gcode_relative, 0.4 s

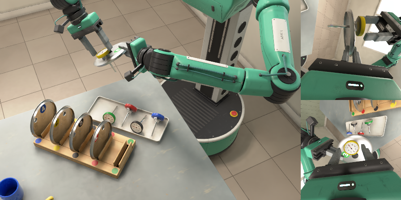R 657 -14 312, -16 56 -81, 41 -71 -57, 66. L 590 25 299, -4 -94 -35, 3 -35 94, 11. Camera 1144 724 1095, -45 -45 -77, -72 70 1

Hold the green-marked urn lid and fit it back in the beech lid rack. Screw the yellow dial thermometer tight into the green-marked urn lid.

T1 G91 G1 X1.6 Y-43.5 Z38.4 A0.0 B0.1 C-0.1 S79.2
T2 G91 G1 X7.0 Y6.6 Z-0.3 A2.3 B0.3 C0.5 S0.0
